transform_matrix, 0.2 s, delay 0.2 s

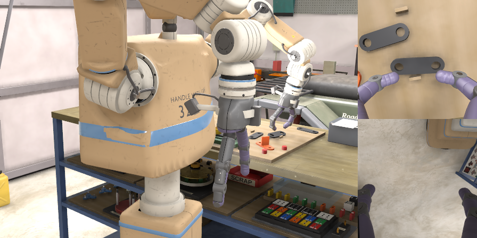R 309 -355 188, 0 0 -100, 0 100 0, 126, tips 0 -74 146, 0 74 147. L 204 573 43, -26 7 -96, 41 91 -4, 51, tips 0 34 132, 0 -34 133. Base. Camera 511 -1039 469, -39 89 -24, 91 41 1
right matrix: -1.000 0.000 -0.001 0.309 0.000 1.000 0.000 -0.355 0.001 0.000 -1.000 0.188; gripper: 0.126; thumb: 0.000 -0.074 0.146; index: 0.000 0.074 0.147
left matrix: -0.877 0.406 -0.257 0.204 0.402 0.913 0.069 0.573 0.263 -0.043 -0.964 0.043; gripper: 0.051; thumb: 0.000 0.034 0.132; index: 0.000 -0.034 0.133
base: 0.000 0.000 0.000

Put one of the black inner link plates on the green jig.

right matrix: -1.000 0.000 -0.001 0.309 0.000 1.000 0.000 -0.354 0.001 0.000 -1.000 0.188
left matrix: -0.878 0.398 -0.265 0.197 0.393 0.917 0.072 0.574 0.271 -0.041 -0.962 0.019
